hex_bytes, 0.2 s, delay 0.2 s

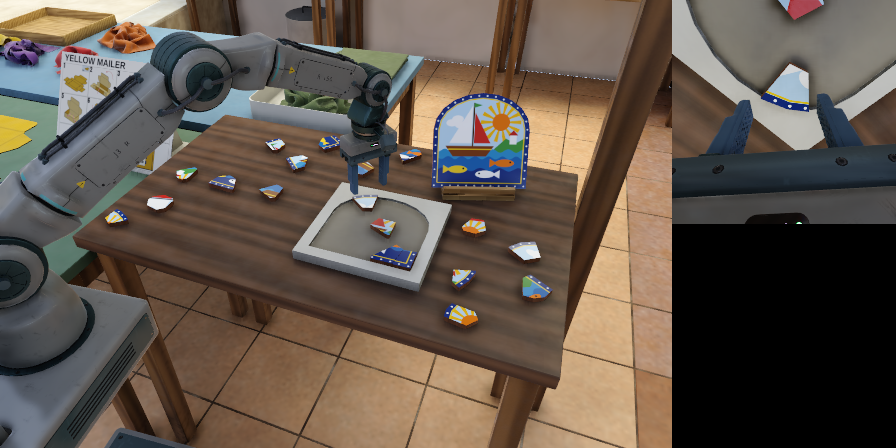R 49 620 927, 1 100 0, -89 0 -45, 60. Base. Camera 690, -2 62 79, 100 3 0

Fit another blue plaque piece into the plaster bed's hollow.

80580070380080080073E800800800
